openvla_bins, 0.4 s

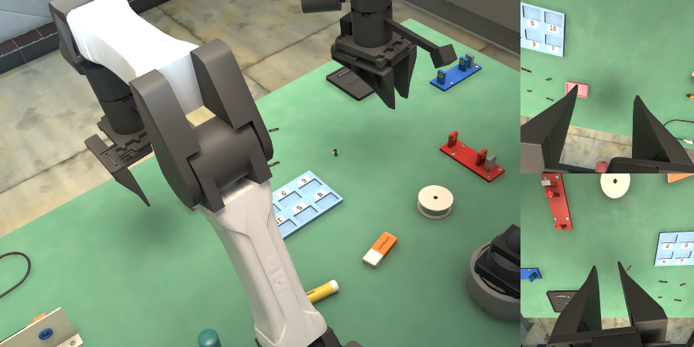R 208 -116 866, 17 70 69, -72 57 -40, 29. L -126 14 789, 19 69 70, -79 53 -31, 75. Camera 706, -12 -70 -71

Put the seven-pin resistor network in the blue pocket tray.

121 137 144 122 96 114 97 111 139 120 126 116 115 255
